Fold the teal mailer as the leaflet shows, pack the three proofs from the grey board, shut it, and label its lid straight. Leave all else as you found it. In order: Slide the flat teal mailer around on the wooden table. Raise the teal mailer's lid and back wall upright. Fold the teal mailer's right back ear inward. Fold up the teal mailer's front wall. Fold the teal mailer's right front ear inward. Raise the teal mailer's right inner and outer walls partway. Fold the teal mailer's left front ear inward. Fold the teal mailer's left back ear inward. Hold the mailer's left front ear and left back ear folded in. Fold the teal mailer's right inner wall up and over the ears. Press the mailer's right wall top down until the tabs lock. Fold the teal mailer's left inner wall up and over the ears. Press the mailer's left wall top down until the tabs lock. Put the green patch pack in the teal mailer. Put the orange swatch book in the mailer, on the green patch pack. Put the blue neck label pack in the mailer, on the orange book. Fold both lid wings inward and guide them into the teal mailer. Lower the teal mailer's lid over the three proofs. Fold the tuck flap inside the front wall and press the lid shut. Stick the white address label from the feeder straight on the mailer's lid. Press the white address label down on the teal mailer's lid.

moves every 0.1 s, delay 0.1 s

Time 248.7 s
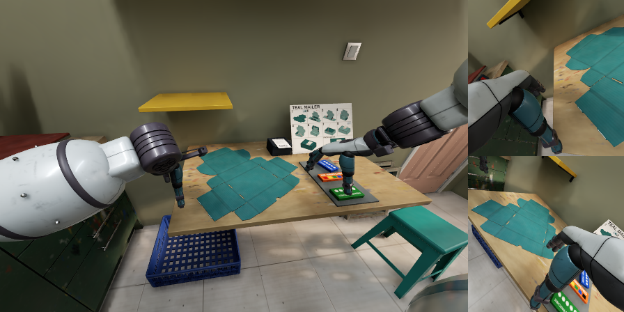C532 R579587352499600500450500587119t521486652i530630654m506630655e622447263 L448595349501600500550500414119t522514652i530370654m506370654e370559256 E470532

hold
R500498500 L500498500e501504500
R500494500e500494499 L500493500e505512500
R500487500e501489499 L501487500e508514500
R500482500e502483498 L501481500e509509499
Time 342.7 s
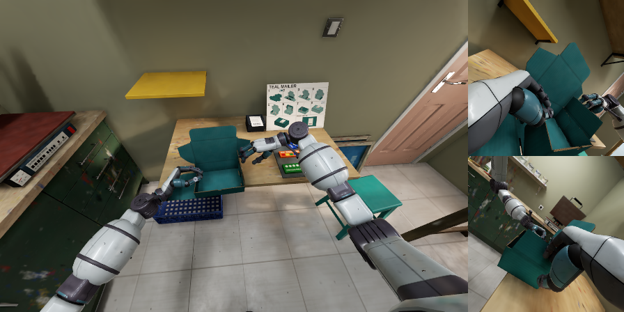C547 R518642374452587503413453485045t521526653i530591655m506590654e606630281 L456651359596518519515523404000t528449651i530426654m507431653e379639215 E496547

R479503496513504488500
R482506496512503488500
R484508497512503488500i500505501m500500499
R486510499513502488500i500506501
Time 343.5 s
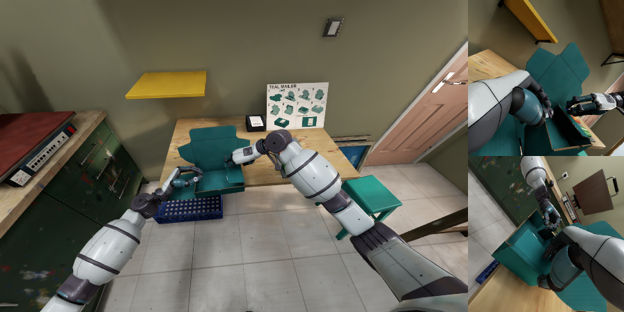C547 R504647372485589543402491484045t521525653i530590654m506591654e608631277 L456652359596518519515523404000t528449651i530426654m507431653e379639215 E496547

R501527503515501499500
R505527503514500500500i501501500
R506521503511500500500i501498500
R504513503506501499500i501497500
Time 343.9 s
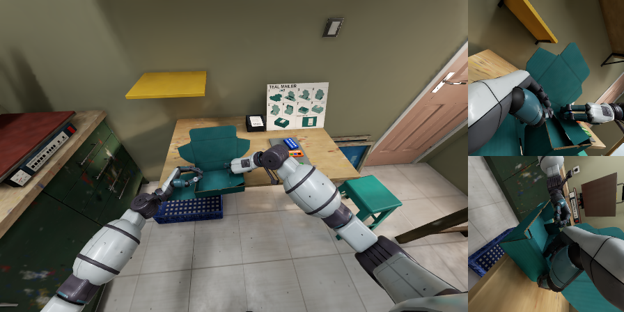C547 R504656373487578561401496483048t521525653i529596655m506591654e610635267 L456652359596518519515523404000t528449651i530426654m507431653e379639215 E496547

Ri501495500
R502508504i501494500
Ri501493500
R504510505499500498500t500503500i501499500m500498501
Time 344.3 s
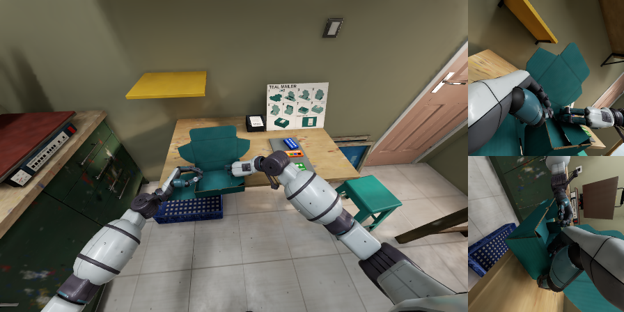C547 R504657373487574566401497484048t521525653i529595655m506591654e611636264 L456652359597518519515523404000t528449651i530426654m507430653e379639216 E496547

R506514507498499497500t500505500m500496501
R507517508497499496500t500505500m500495500
R507517508t500504500i501499500m500494500
R507517507t500504500i501500500m500498500
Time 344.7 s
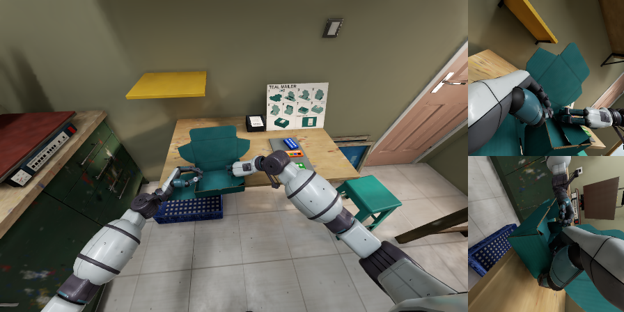C547 R505658374486575565402497482044t521529653i529599655m505589655e611636266 L456652359597518519515523404000t528449651i530426654m507430653e379639216 E496547

R508517507t500504500
R508517507498501496500t500504500i501500500m501498499
R507516506t500504500i502500500m501497499
R506516506498501496500i502500500m502497499
